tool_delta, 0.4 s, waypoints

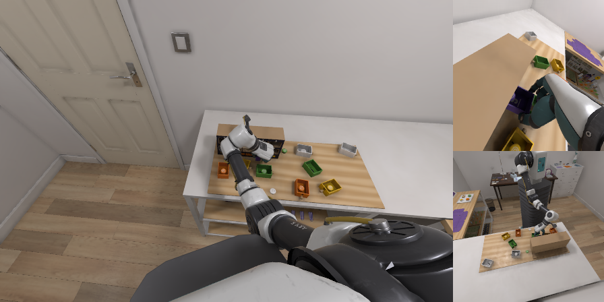R 164 669 497, 2 98 19, 100 0 -7, 30, tips 15 16 124, 15 77 125, 6 45 63, -10 42 56, -22 41 51. Base. Camera 745, 0 78 62, 100 0 0

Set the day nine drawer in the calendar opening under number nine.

R511499503499500503484t501515498i501486498m500500500r500500500l500500500 B500500500
